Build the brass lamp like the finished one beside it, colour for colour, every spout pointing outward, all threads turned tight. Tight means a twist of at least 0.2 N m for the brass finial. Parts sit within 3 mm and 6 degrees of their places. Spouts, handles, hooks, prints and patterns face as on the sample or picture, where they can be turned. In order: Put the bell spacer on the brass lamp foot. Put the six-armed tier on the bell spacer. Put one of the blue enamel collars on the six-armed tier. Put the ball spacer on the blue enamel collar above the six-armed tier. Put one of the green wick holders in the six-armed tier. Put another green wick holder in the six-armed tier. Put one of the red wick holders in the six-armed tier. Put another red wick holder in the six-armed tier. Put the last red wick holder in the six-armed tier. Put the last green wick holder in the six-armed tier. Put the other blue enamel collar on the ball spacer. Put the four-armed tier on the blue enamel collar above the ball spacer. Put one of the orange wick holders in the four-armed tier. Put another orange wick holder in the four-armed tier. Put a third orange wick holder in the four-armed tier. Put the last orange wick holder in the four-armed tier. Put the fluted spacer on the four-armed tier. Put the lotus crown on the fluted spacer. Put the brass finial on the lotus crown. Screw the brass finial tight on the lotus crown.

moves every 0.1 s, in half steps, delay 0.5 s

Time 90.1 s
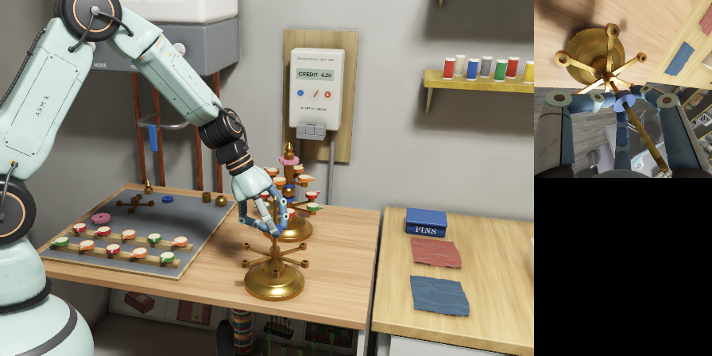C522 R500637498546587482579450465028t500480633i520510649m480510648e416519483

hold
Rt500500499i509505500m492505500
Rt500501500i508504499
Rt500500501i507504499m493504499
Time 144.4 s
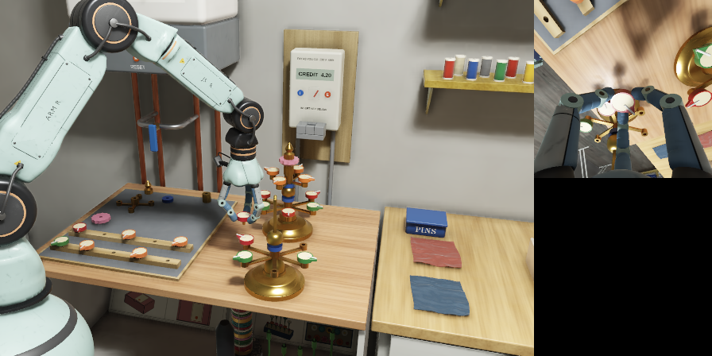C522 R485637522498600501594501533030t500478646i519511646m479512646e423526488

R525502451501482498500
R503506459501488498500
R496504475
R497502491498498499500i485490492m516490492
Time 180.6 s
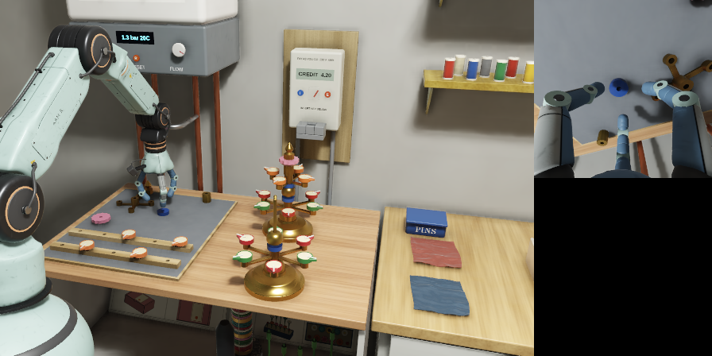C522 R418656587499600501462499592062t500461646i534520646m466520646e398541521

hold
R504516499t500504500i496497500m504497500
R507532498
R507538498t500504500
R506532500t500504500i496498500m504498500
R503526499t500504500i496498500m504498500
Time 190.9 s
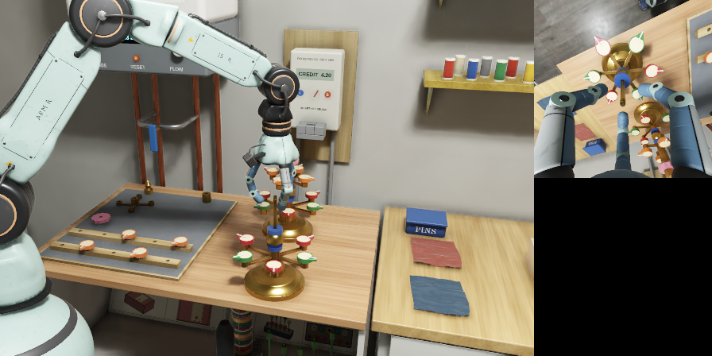C522 R500613499499600501462498592051t500467647i529517646m471517646e423520476

R409556577501504498500
R411556578
R411558578503504499500
R413558578
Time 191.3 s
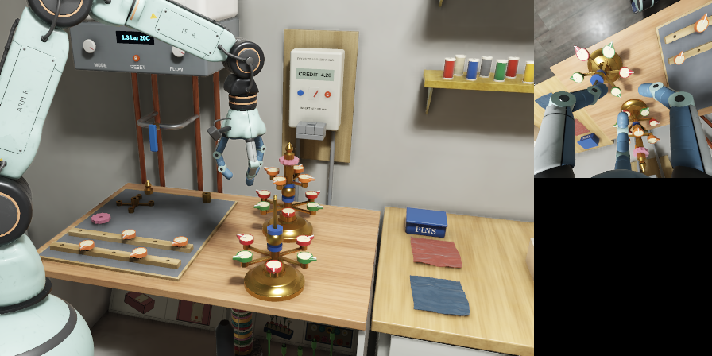C522 R480605507500600501463499593051t500467647i529517646m471517646e407512475

R413558578503504499500
R411558578503504499500
R411556578503504499500
R413558576503504499500
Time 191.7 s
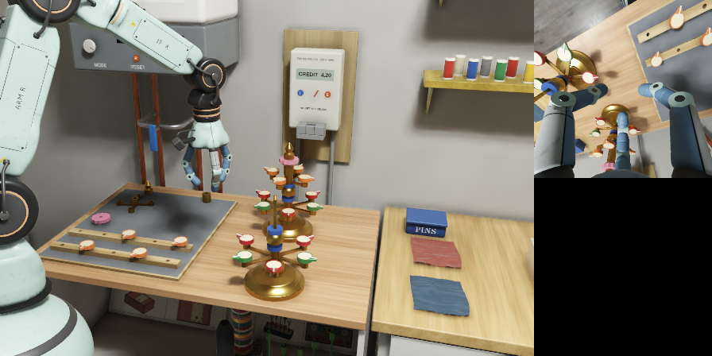C522 R461617523501600500465500594051t500467647i529517646m471517646e400511478

R413558578503504499500
R412556580503504499500
R411556582503504499500
R416552586
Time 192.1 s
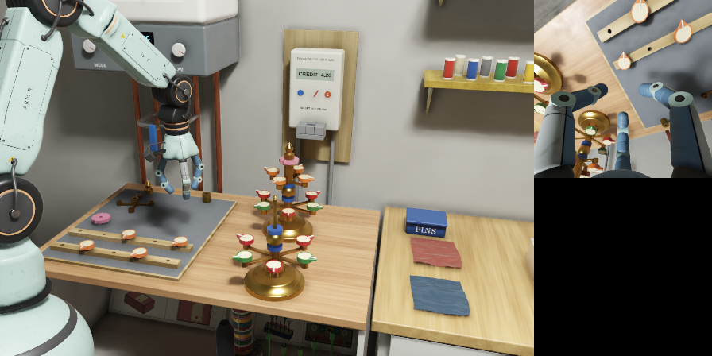C522 R442629540503600501468500595051t500467647i529517646m471517646e397513486

R423544592503502499500
R428536602503502499500
R437526607503502499500
R451518604
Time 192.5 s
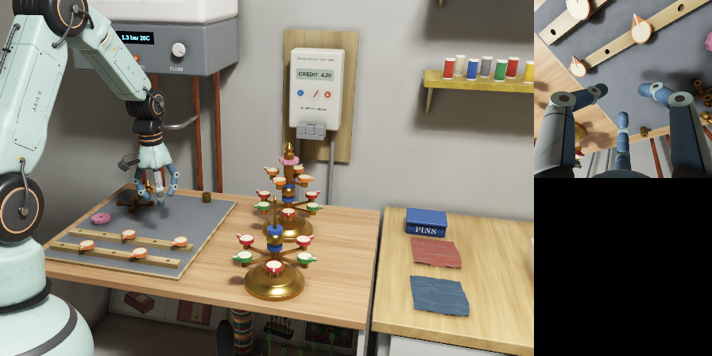C522 R423641557505600501471500596051t500467647i529517646m471517646e395519498

R463510593502502501500
R472504577
R481502557
R487502538503500499500
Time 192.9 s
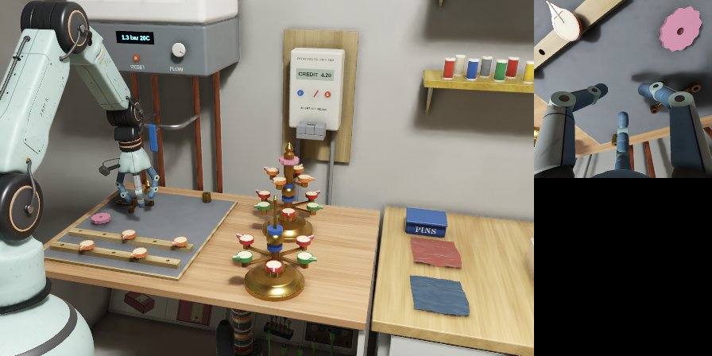C522 R405651577507600502473500596051t500467647i529517646m471517646e389530513

hold
R501500504
hold
hold
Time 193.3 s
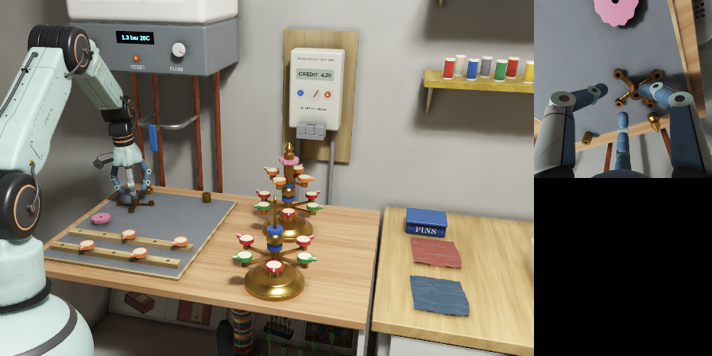C522 R396653596507600502474500597051t500467647i529517646m471517646e385542524

hold
hold
hold
R502516501t500505500i496498500m504498500
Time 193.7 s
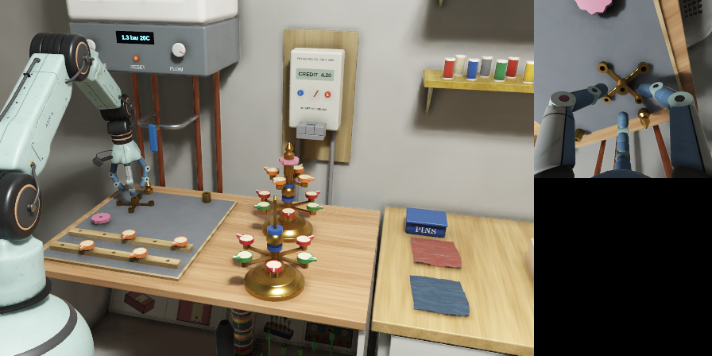C522 R395654601508600502475500597051t500467647i529517646m471517646e384545527

R502532501500502500500
R504536501t500505500i496498500m504498500
R504532501t500505500i496498500m504498500
R502526501t500505500i496498500m504498500
R500520500502502501500t500505500i496498500m504498500
R500510500t500505500i496497500m504497500
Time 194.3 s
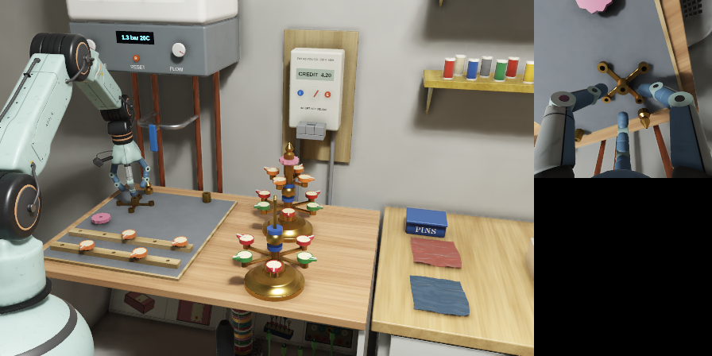C522 R395655601508600503474499597050t500467647i528517646m472516646e385546527

R501504498500500500500t500505500i496497500m504497500
Rt500505500i496497500m504497500
Rt500505500i496498500m504498500
Rt500505500i496498500m504498500
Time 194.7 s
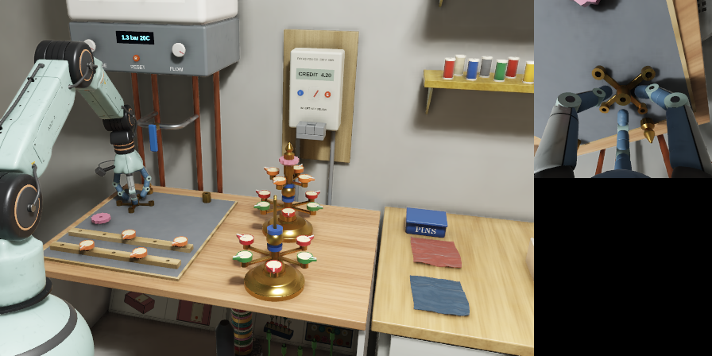C522 R395662602508600502475500597037t500474647i523514646m477514647e385550529

Rt500505500i496498500m504498500
Rt500500499i496497500m504497500
Rt500504498i496497498m504498498
Rt500510494i489493493m512493493
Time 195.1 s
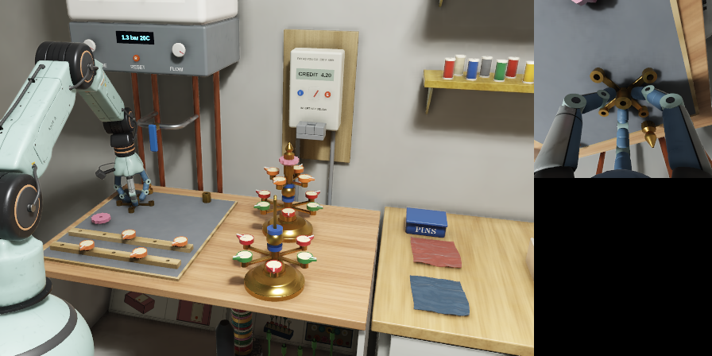C522 R396663602508600503476499597026t500481647i519511646m481511647e385550530

Rt500517492i482490488m518490488
Rt500517492i480489488m519489488
Rt500516492
R500496500
R501482496i481488488
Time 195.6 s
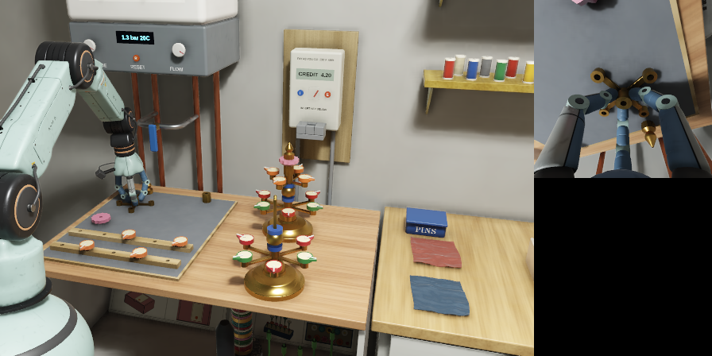C522 R395663602508600503476499597020t500483647i516509647m484509647e385550530

R502462488500502500500
R510444463500504500500
R518434434500504500500
R527428412500506500500
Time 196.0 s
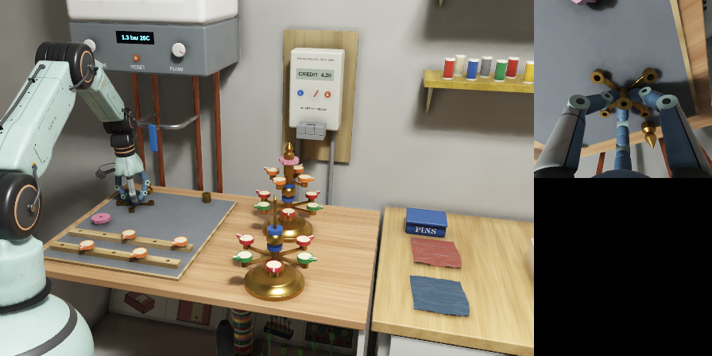C522 R396663602508600503476499597017t500485646i515509646m486508646e385550530

R531430401499508502500
R539434395497510501500
R545436397498510499500
R556436401498512499500
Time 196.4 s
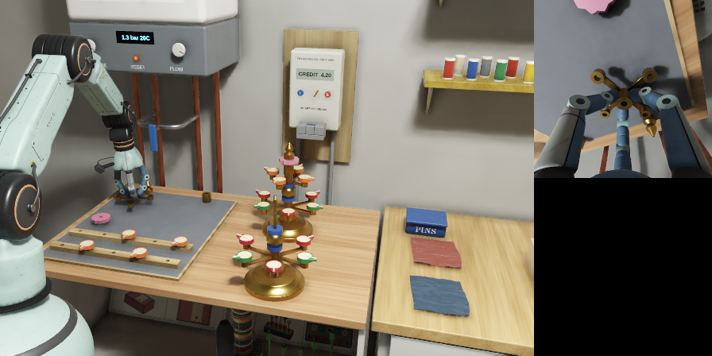C522 R396657598508600503477499597017t500485646i515509646m486508646e385544526

R567438408498512499500
R580444417497512501500
R591446425497514501500
R599448432498516499500
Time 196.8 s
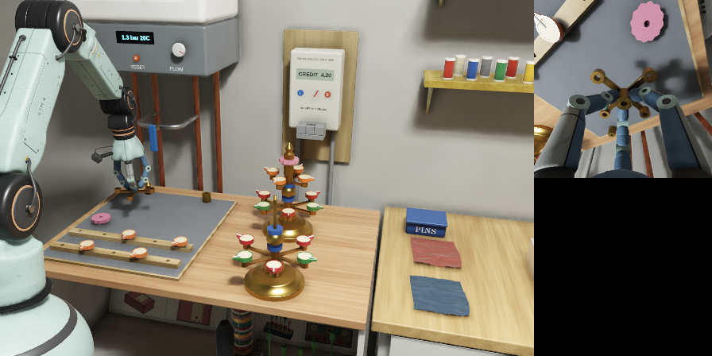C522 R403642578507600503483498598017t500485646i515509646m486508646e388526509

R601452437498516499500
R605452438498514499500
R607452439498514499500i481487488m519491489
R606454436499516497500
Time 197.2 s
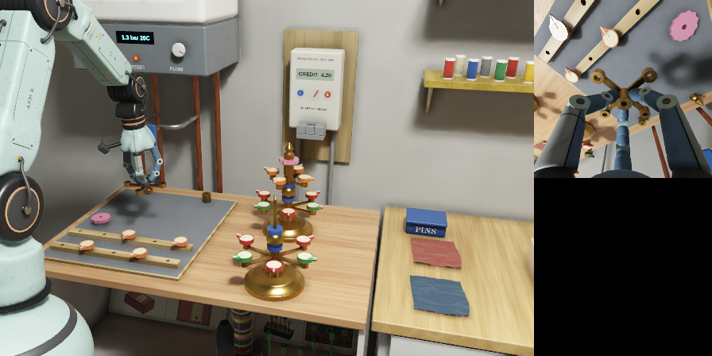C522 R417629558507600503491498600017t500485646i515509646m486508646e390514491

R604458436499516497500
R604460434499514497500
R606462430498512499500
R603468425498510499500i480489488m517489490
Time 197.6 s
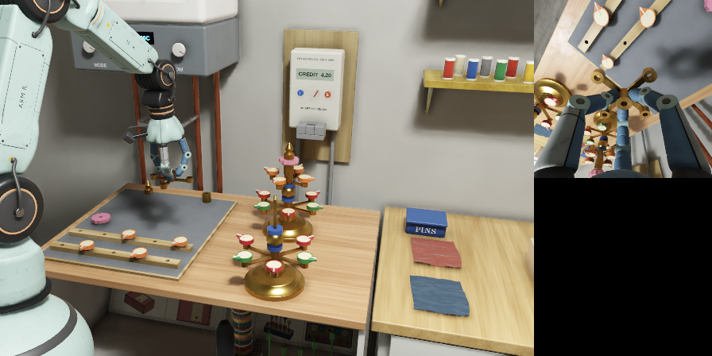C522 R438619544507600502502498600017t500485646i515509646m486508646e393511482

R600472422499510497500
R596474420499510497500
R593476424498508499500
R584480431498508499500
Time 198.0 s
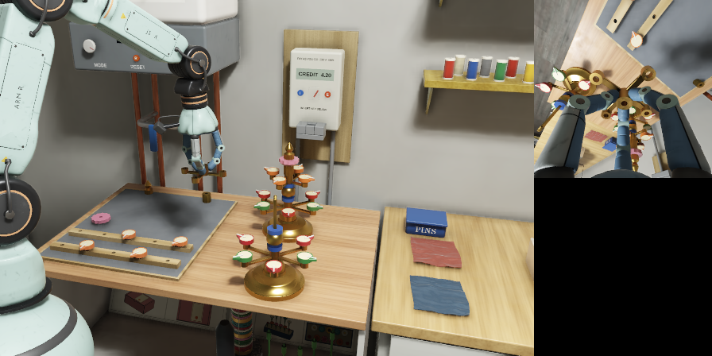C522 R461609530507600501513498599017t500485646i516508646m487509646e397510478

R570484441501506498500
R553488455501504498500
R539492467i479488487
R523494482
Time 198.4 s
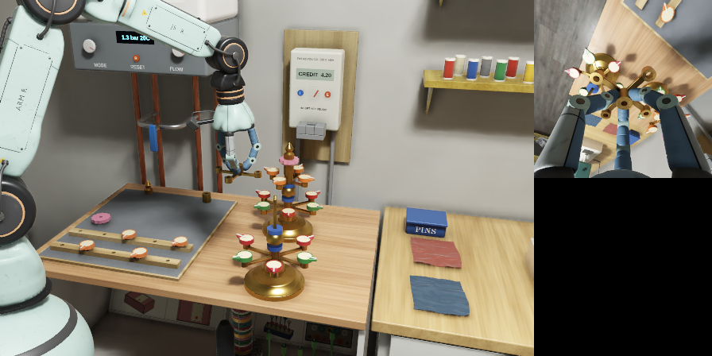C522 R482603514508600500520498598017t500485646i516509646m486509646e405512476

hold
hold
hold
hold
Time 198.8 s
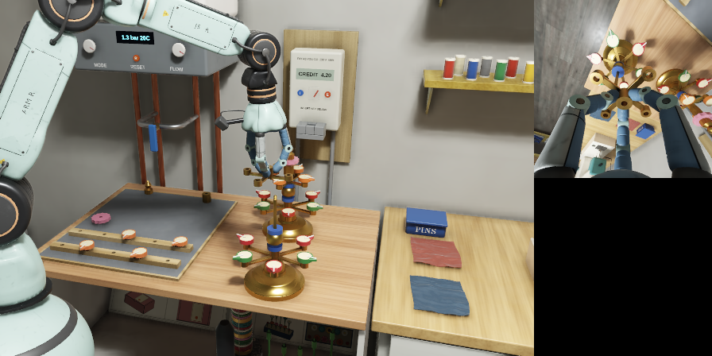C522 R497600501507600500525498597017t500485646i516509646m486508646e413514474

hold
hold
R501522498499508502500
R501544496500512506500
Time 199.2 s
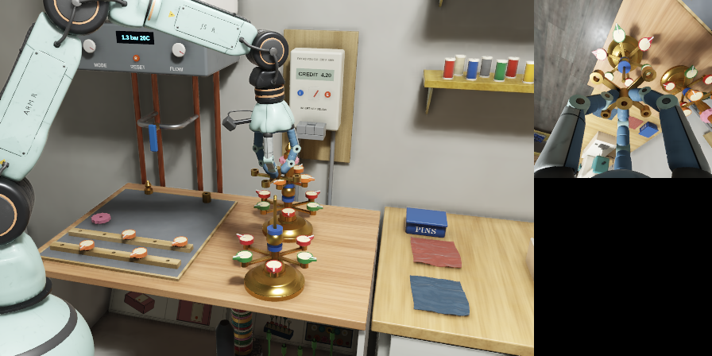C522 R500599499508600500525498597017t500485646i516509646m486508646e415515474

R503546497500510506500
R503536499
R500524500
R498514499
R500506500
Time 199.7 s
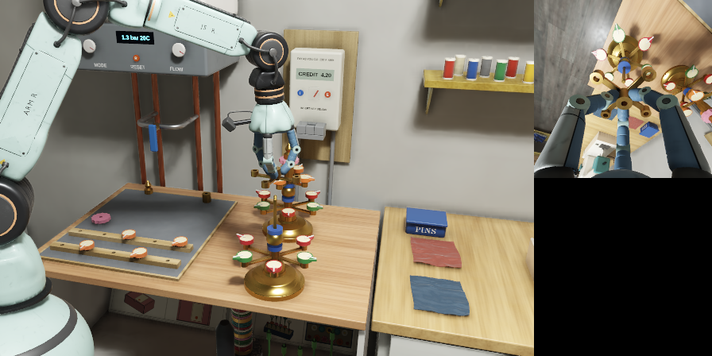C522 R500601499507600500527498596017t500485646i516509646m486508646e416515474

hold
hold
hold
R498524499t501515493i479489487
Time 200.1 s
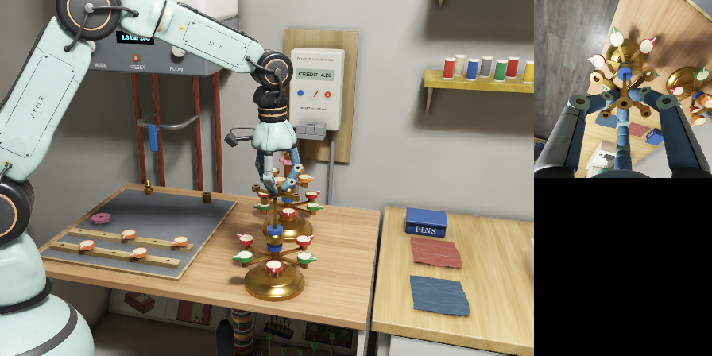C522 R501609498505600499531499595017t500485646i516509646m486508646e420518475

R500550500
R500568500
R500570500
R500560500
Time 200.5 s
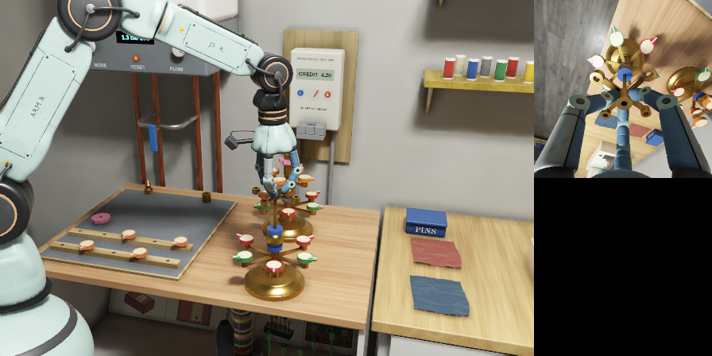C522 R501610498505600499531499595017t500485646i516509646m486508646e420518475

R500540500
R500518500
R500506500
hold
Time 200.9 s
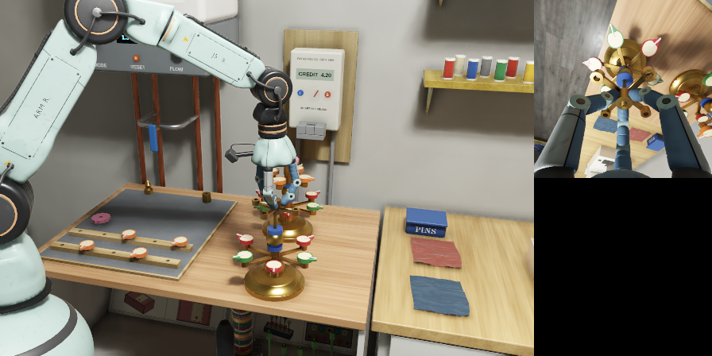C522 R501619498505600499531499595017t500485646i515509646m486508646e423520476

hold
Rt501508496i489494494m509495495
Rt500499500i499500500m501500500
Rt500498500i502501500m498501500
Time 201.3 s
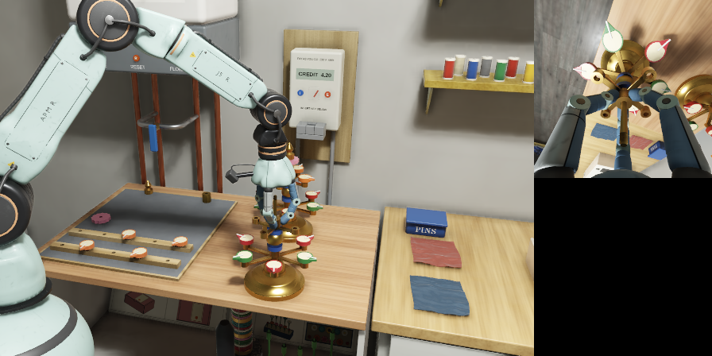C522 R501629498505600499531499595017t500485646i515509646m486508646e426523478

Rt500496500i503502500m497502500
Rt500493500i505503500m494503500
Rt500493500i505503500m494503500
Ri502501500m497502500
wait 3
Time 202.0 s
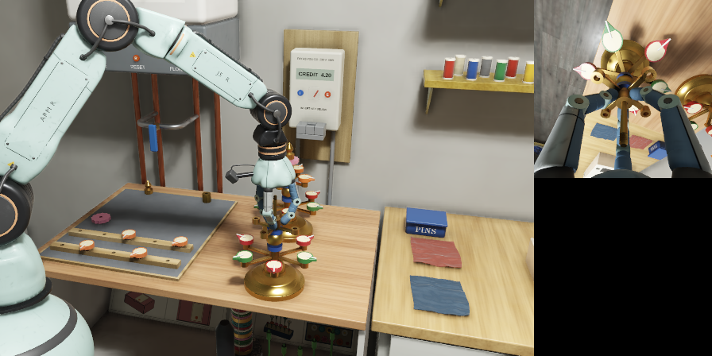C522 R501629498505600499531499595022t500483647i518510647m484510646e426522478

R500472500t500491500i508505500m492504500
R500442500502502501500
R500410500502504501500i507504500
R496396507500510500500
R478420539501526503500
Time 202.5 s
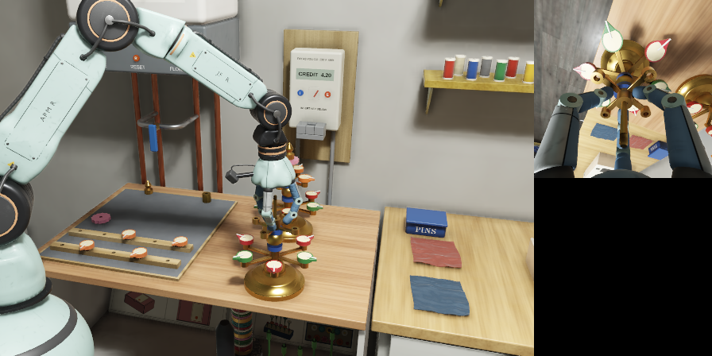C522 R501629498505600499531499595033t500476647i521512646m479512646e426522478

R459466573503544503500
R448518586503560503500
R439556581503568503500
R434570566504572506500
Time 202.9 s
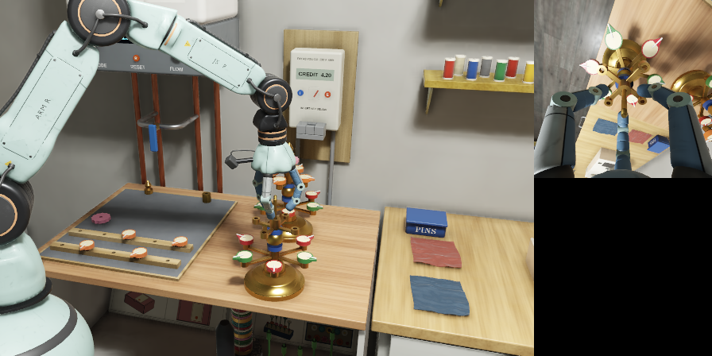C522 R501618498505600500533498594048t500468647i528516647m473516646e422519476

R428568552504574506500
R426562538505576504500
R424560532505576504500
R422562526503576505500
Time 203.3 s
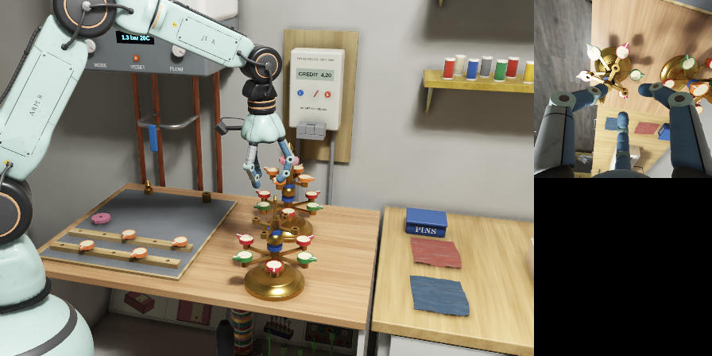C522 R493609511503600500560498580050t500467647i529517647m472516646e416517479

R418564525502574507500
R411568527502570507500
R408570528500564506500
R413564526501554504500
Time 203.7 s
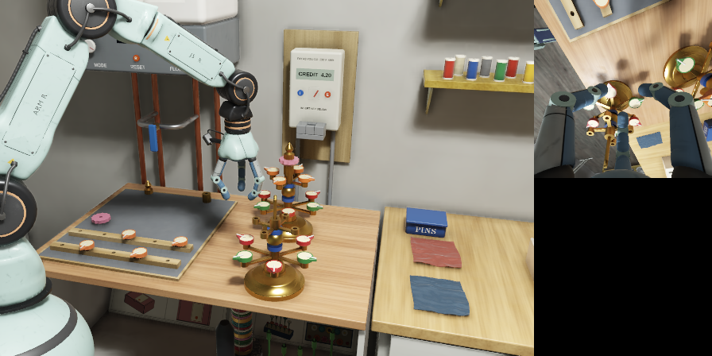C522 R478624523500600501593499537050t500467647i529517647m472516646e413518484

R427556522501542504500
R446542516501528503500
R460530512501518503500
R479516506501510503500
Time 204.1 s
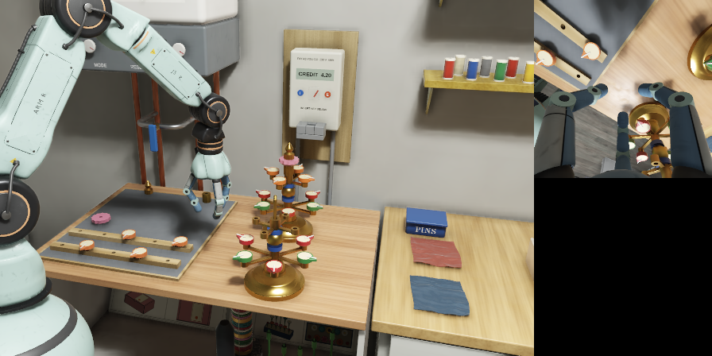C522 R460638528497600503599503483050t500467647i529517647m472516646e410518487

R491506501
R500500500500500500500
hold
hold
